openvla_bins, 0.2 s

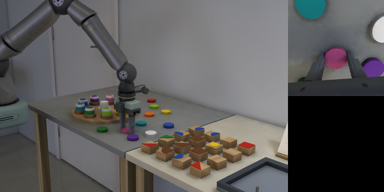R -66 129 1465, 0 97 26, 66 20 -73, 43. Camera 522, 0 -97 -26

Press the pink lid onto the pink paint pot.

128 120 127 128 128 128 73
